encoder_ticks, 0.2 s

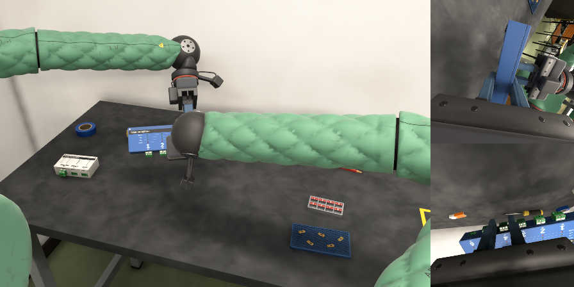R joints 116 39 -105 127 63 -62 76, 703 -4 108, 64 29 -71, -41 91 0, 24. L joints 117 25 -115 83 -21 93 -17, 747 14 143, -64 -29 -71, -64 -29 71, 28. Torso joints 451. Camera 14 -279 627, 80 25 -55, 29 -96 -1
3371,2488,857,3495,2765,1345,2910,24,3375,2329,737,2991,1806,3112,1852,28,451

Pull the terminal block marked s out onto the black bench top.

3370,2485,859,3488,2767,1347,2905,24,3376,2329,737,2991,1807,3113,1853,0,451
